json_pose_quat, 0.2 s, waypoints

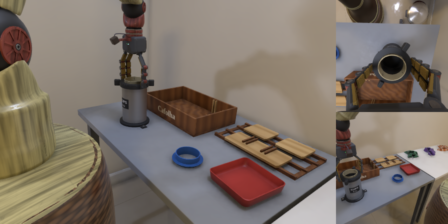R 608 254 167, 0 0 -100, 23 97 0, 112. Camera -107 -434 448, 75 54 -38, 60 -80 4
{"arm": {"position": [0.608, 0.254, 0.167], "rotation": [0.002, -0.116, -0.993, 0.002], "gripper": 0.112}}

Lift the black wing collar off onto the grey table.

{"arm": {"position": [0.609, 0.254, 0.166], "rotation": [0.000, 0.102, -0.995, -0.003], "gripper": 0.103}}
